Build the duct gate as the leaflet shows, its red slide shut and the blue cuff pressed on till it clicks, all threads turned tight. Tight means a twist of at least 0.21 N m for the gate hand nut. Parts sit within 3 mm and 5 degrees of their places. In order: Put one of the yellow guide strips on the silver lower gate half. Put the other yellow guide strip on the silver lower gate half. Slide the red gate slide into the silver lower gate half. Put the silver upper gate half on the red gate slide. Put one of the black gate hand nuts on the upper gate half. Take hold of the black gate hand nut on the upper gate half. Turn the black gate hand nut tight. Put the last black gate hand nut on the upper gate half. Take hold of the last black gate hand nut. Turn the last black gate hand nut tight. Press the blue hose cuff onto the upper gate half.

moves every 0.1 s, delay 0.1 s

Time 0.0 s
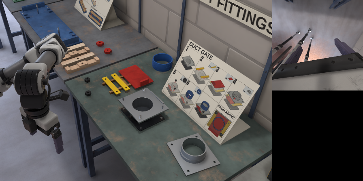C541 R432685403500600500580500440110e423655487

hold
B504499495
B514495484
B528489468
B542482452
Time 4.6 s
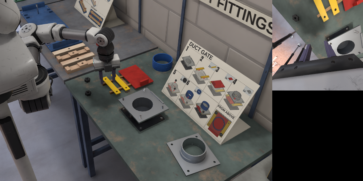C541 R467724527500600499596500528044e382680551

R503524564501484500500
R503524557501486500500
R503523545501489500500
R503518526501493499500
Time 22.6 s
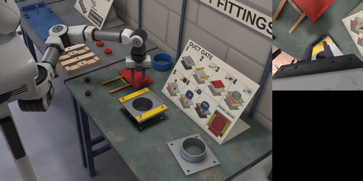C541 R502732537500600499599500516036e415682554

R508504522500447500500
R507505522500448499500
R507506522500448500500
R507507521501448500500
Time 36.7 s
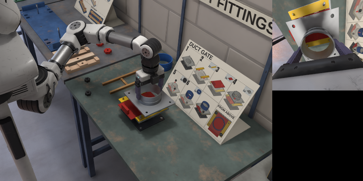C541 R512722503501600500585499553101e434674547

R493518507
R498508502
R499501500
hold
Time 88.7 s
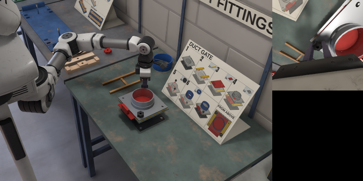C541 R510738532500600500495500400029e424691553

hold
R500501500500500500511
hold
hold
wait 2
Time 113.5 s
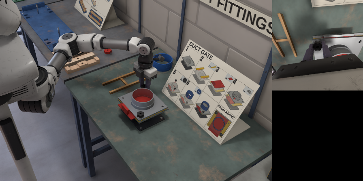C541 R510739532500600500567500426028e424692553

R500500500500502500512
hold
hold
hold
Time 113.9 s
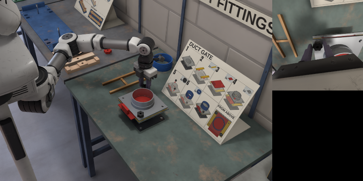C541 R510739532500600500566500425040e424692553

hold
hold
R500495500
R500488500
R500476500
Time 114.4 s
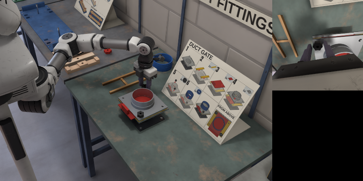C541 R510737532500600500565500424040e424692553

R500466500e500471497
R500455500e499460495
R500451501e499463494
R500459500e503474494
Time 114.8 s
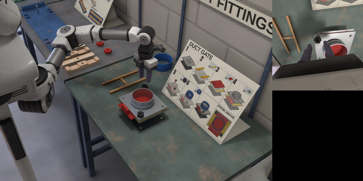C541 R510723532500600500565500424040e424682552

R500472500
R500486500
hold
hold
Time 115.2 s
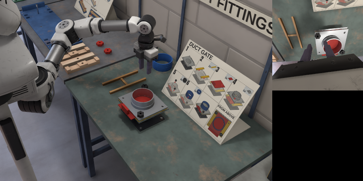C541 R510713532500600500565500424040e424674550

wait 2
B500501500
B506506501
B518514501
B532524502
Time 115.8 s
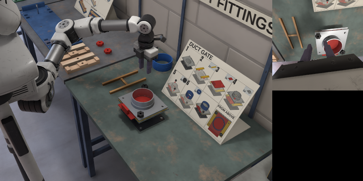C541 R510712533500600500565500424040e424674551

B541532502
B545536503
B542534503
B534527502
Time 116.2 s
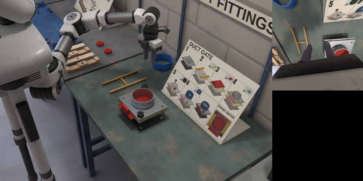C541 R516713554500600500566500425040e430674569

B522517501
hold
hold
hold
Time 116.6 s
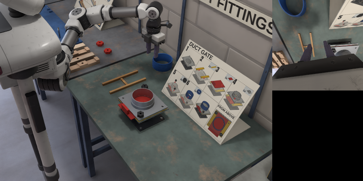C541 R519713564500600500566500425040e434674581

hold
hold
hold
hold
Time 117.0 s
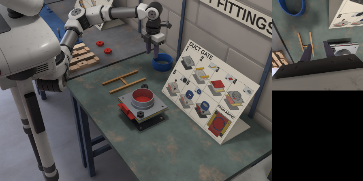C541 R519713563500600500566500425040e433674581

R502496504
R505495511500500500524
R511501525
R516512538
R519522547
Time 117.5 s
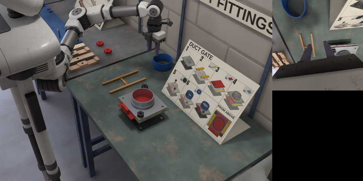C541 R521712568500600500566500425040e435674580

R520527550
R521530549
R521532549
R520535547
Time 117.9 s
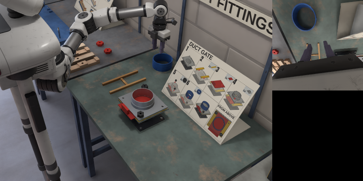C541 R529722587499600499566500425046e441680580

R519536545
R515535536
R511531526
R506522514
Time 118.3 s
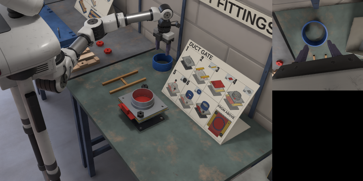C541 R536736604499600499566500425064e451687577

R503513506
R501505501
hold
hold
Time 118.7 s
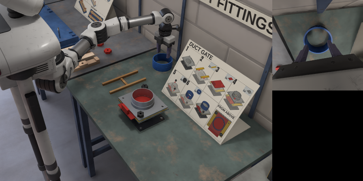C541 R537742608500600500566500425064e454690576

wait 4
R501500499
hold
hold
hold
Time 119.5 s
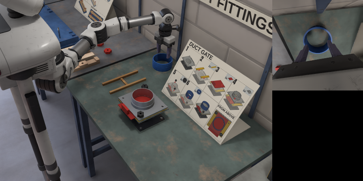C541 R538742607500600500566500425064e454690576

R500503500
R499506499
R499512499
R499516499
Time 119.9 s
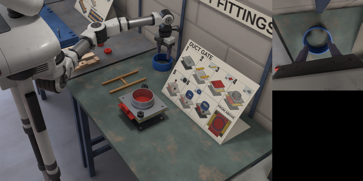C541 R537743607500600500566500425064e453690577

R499519499
R499518500
R500514500
R500509500499500500521
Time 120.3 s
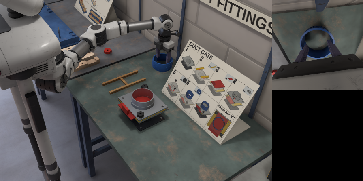C541 R537750607500600500566500425064e453694577

R500504500
hold
R500500500
hold
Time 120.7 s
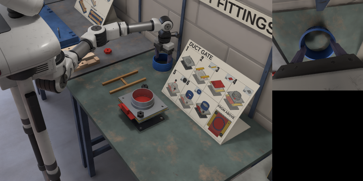C541 R537752607500600499566500425083e453695577

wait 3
R500492499500500500514
R499482495
R495467484
R490459471
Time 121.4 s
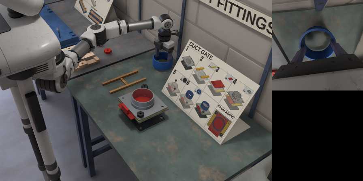C541 R537748606500600499566499425084e452693577

R487456458
R484461449
R482467442
R481471440
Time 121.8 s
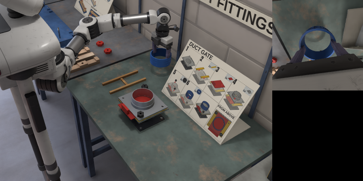C541 R532732589500600500566500425087e444685580

R481475437
R480478437
R480480435
R480482435
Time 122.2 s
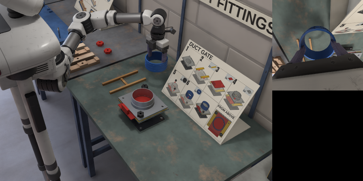C541 R524722564500600500566500425087e438679581

R480485434
R480487434
R480489434
R480491434
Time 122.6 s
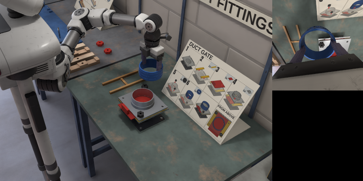C541 R516716538500600500566500425087e437674580

R480495435
R481501438
R485509452
R491515469
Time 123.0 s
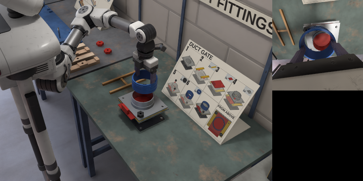C541 R509715514500600500566500425087e444669576

R496514486
R499508494
R500503499
hold
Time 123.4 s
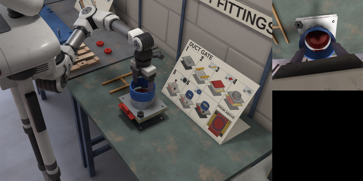C541 R507719508500600500566500425087e447670575

hold
R500500500
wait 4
R500500500
R501502500
R501504500
R501506500
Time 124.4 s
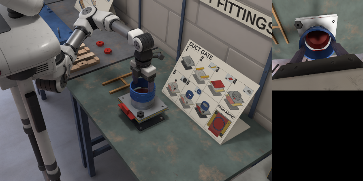C541 R507720508500600499566500425087e448670575

R501508500
R500510500
R500512500
R500512500
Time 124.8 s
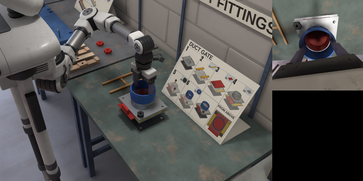C541 R508723508500600499566500425087e448672575

R500509500
R500506500
hold
hold
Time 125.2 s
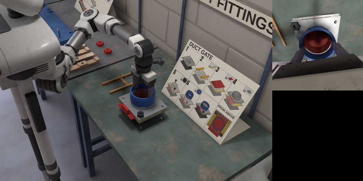C541 R508727508500600499566500425087e448673576

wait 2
R500503500
R500506500
R500508500
R500511500
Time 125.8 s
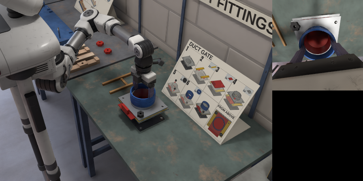C541 R508728508500600499566499425087e448674576

R500513500
R500514500
hold
hold
R500511500
